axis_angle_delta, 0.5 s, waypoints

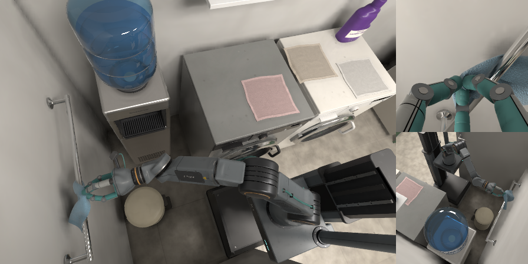R 795 -277 278, 100 1 -8, -8 0 -100, 0, tips 0 -7 147, 7 4 148, -7 5 147. Camera 565 -108 1057, -21 -32 -92, -95 31 11

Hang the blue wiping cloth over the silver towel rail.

position: -3.3 -0.1 -6.9; rotation: 0.15 0.68 0.72 0.2; gripper: 4.6; thumb: 0.0 3.2 -2.3; index: -3.8 -2.1 -3.7; middle: 3.6 -2.2 -3.5
